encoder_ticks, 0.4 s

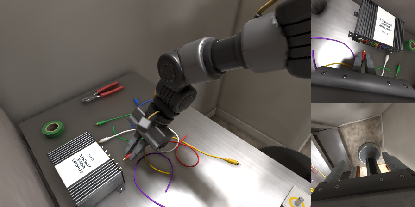R joints 146 -11 -127 92 -35 53 -158, 454 48 343, 0 0 -100, 0 -100 0, 110. L joints 11 94 -44 95 -46 -34 5, 343 783 41, 20 57 -80, 97 0 24, 11. Torso joints 760. Camera 48 943 496, 58 -49 -65, -66 -75 -2
3711,1921,605,3100,1648,2646,248,110,2179,3122,1548,3130,1524,1658,2100,11,760

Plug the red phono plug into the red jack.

3711,1921,605,3100,1647,2646,248,110,2179,3120,1549,3112,1532,1668,2084,0,760
